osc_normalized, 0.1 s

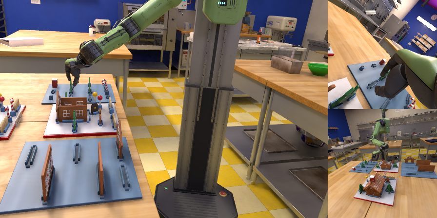R 268 -634 121, -27 -20 -94, -60 -73 32, 15, tips 15 25 124, 16 67 125, 6 43 73, -10 40 65. Base. Camera 1394 -182 471, -93 -4 -36, -7 99 8

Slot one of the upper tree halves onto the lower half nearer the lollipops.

[-0.056, -0.027, 0.000, 0.033, 0.075, 0.064, 0.73, -0.006, -0.026, 0.010, -0.004, 0.039, 0.009, 0.000, 0.000, 0.000, -0.001, 0.000, 0.008, 0.000, 0.000, 0.000]
